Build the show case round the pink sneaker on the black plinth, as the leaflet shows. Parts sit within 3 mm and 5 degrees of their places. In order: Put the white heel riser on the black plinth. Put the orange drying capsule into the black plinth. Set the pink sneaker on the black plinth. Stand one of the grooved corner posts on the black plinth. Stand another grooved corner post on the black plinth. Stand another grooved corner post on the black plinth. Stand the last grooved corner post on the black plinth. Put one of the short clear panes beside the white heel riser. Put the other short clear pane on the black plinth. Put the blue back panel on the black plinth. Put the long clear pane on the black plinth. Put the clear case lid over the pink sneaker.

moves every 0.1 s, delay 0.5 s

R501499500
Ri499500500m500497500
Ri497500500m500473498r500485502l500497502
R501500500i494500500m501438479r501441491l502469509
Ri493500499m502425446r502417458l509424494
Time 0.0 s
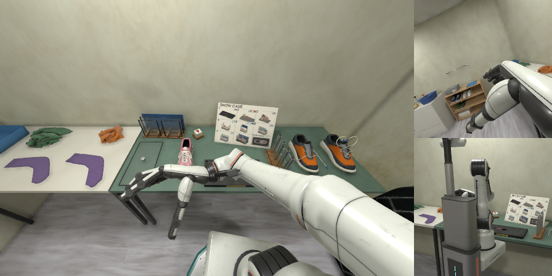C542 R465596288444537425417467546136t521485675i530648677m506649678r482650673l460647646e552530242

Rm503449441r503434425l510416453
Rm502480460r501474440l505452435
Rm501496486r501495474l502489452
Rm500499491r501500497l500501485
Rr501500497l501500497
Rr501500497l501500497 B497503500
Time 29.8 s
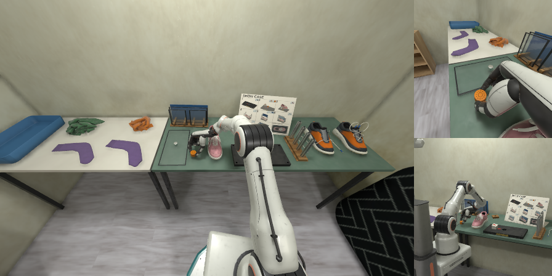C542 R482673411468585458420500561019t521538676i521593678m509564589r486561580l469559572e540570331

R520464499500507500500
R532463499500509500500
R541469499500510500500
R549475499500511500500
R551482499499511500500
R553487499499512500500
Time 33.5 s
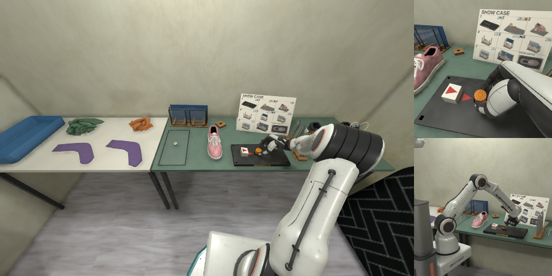C542 R594671414446584507514500599019t521538676i521593678m509564589r486561580l469559572e583555309

R498504499
R499503499
R500502499
R500502499
R500502499
R500502499
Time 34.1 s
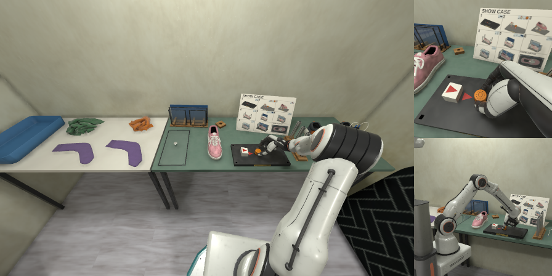C542 R593672413446584507514501599019t521538676i521593678m509564589r486561580l469559572e583555309

hold
hold
hold
R500500499
R500501499
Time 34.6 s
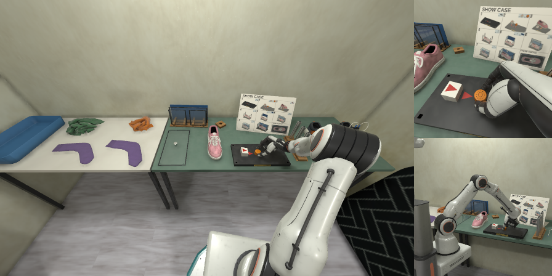C542 R593674413446584507514500599019t521538676i521593678m509564589r486561580l469559572e583556310

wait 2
Rt500508498i501492498
Rt499500500i500499500
Rt500499500i500501500
Rt500498500i500502500
Rt500498500i500502500
Rt500497500i500503500
Rt500491500i500510500m500498506r500499502l501498503
Rt499488500i500513500m500499508r500497509l501496505
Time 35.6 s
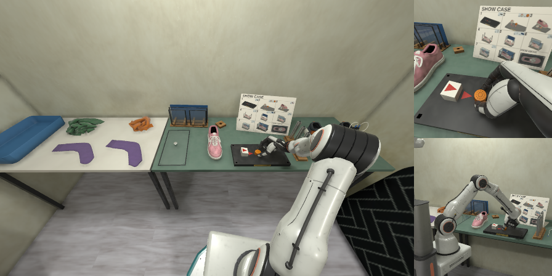C542 R594674414446584507514500599021t522537677i521594678m509564589r486561580l469559572e583556310

Rt499489500i500512500m499500508l501498507
Rt499492500i500508500m499500508r500499504l500499505
Rt499495500m500499507r500500503
Rt499502500i499501500m500499506r500499505l501499505
Rt500510499i500493499m500500501r500500503l501500503
Rt500517498i501486498m500500496r500501498l501501498
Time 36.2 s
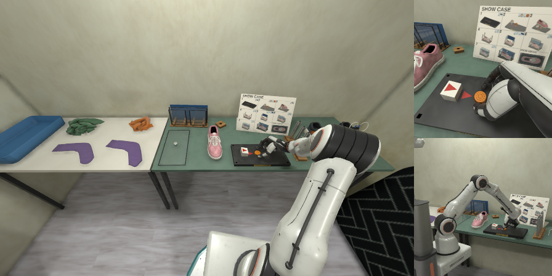C542 R594675414446584507514500599033t522529676i522603678m509563595r486559584l469557575e583556310

Rt501519497i502482497r500500496
R499496499m500500495r500500496l501501496
R499488499t499488502i499509502m500500503r500500503l500500502
R500480499t499482503i498514503m500499505r500500503l499500504
R500485499t499487502i498511502l500499502
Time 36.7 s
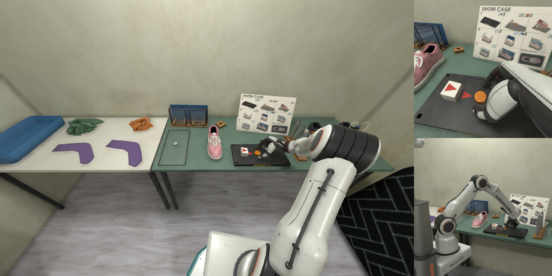C542 R594675413446584507514500599038t522526676i521609678m509562605r486557592l470555583e583556310

Ri499502500m500500502r500500503l500500502
R499500500t500501500
Rm500501501l501500502
Rl501499501
hold
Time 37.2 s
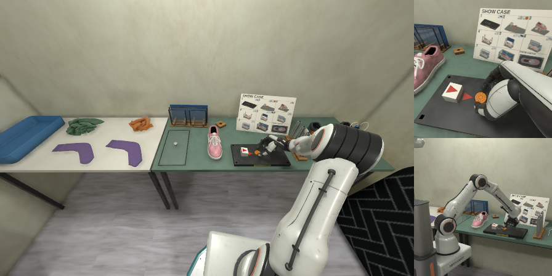C542 R593671413446584507514500599031t522530676i522604678m509561603r486557591l470556582e582554308

R500494499
R500488499
R501484499
R500484499
R500489499
hold
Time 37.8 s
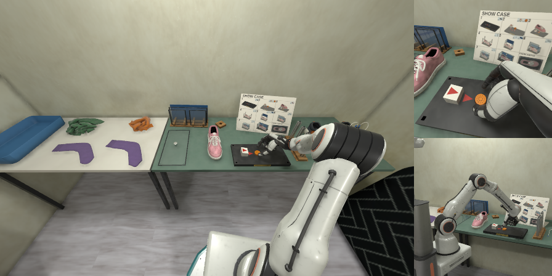C542 R593669413446584507514501599035t522527677i521606678m509562605r486557594l470555585e582554308

R499498499
R499499499
hold
Rt500498500i500503501m500500502
Rt500487502i501511502m499503521r500496509l500500502
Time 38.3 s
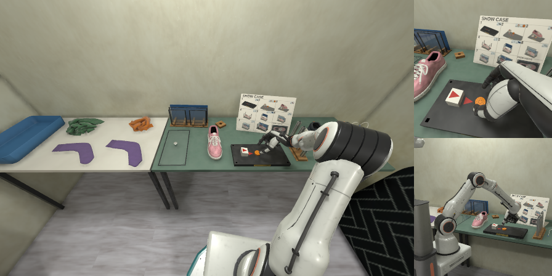C542 R594663413446584507514500599035t522527677i521606678m509562605r486557594l470555585e580551306

Rt500475502i503529501m497527554r498506544l502496524
Rt501471500i503535498m495560564r495548573l498520559
Rt500473497i503526497m497570543r495580562l490570562
Rt500481496i506511498m500549514r498582527l486586532
Rt499490498i505504500m502525501r501538503l493558501
Rm501515500r501517498l500524492
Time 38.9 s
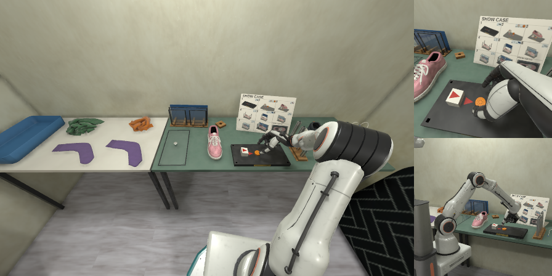C542 R594663413446584507514501599049t521519678i522615680m508563622r486554602l470554587e580551306

Rr500507499l502511494
Rt500501500i500499500m500498500r500501499l501499500
R498494500501502499500t500506501i500494501m500489500r500492499l500492504
R494488501501504498500t500511501i500490500m500488500r500489500l499495503
R485482503500508496500t500515501i501493499m500489500r500488500l499498501
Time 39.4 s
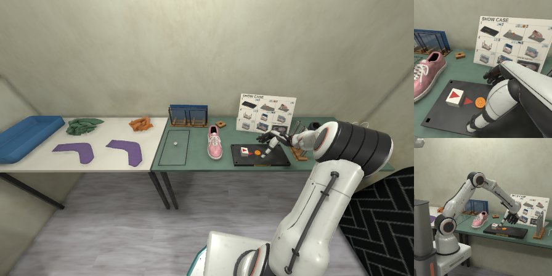C542 R594663413446584507514501599136t521484675i529649677m506642678r482643674l459638651e580551306

R474480506499512492500t500506500i501495498m500495500r500495500
R469480508498513489500t500505500m500497500r500496500
R470484508497512487500r500498500
R476489507497510488500t500508501i500497501m500498500
R481492506497507490500t500501500i500498500m500499500
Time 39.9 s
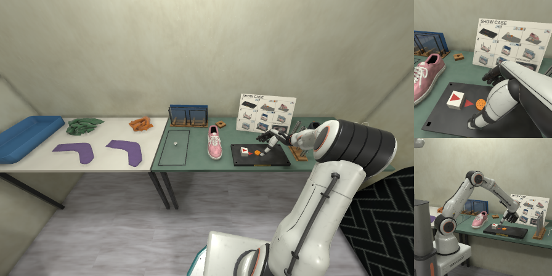C542 R592660414448585510518499598121t521494676i529637679m506636678r482638673l461635652e578549304

R486494505497505492500i500498500
R489494504498504494500
R490495503499504495500
R490495503499503495500
R490496502498503495500
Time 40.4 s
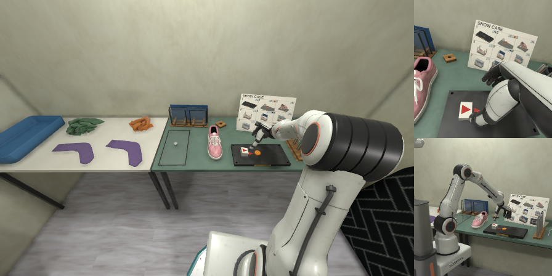C542 R579652419468594515540498592106t521504677i530632678m506631678r482632673l460634652e562538295

R490497502498504496500
R490497503497504496500
R489497503496504494500
R487497504496505493500
R483496505495507491500
